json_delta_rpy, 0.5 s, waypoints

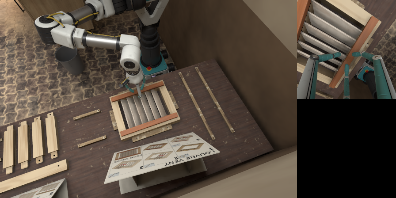R 520 -239 65, 0 0 -100, -100 0 0, 44, tips 0 -28 200, 24 14 199, -24 15 199. Base. Camera 1004 -291 930, -44 10 -89, 32 95 -5

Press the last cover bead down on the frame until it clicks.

{"arm": {"position": {"x": -0.3, "y": 0.2, "z": -13.8}, "rotation": {"roll": 0.1, "pitch": -0.1, "yaw": -0.2}, "thumb": {"thumb_x": 0.0, "thumb_y": 0.1, "thumb_z": 0.0}, "index": {"index_x": 0.2, "index_y": -0.3, "index_z": 0.7}, "middle": {"middle_x": -0.7, "middle_y": -0.9, "middle_z": 1.0}}}
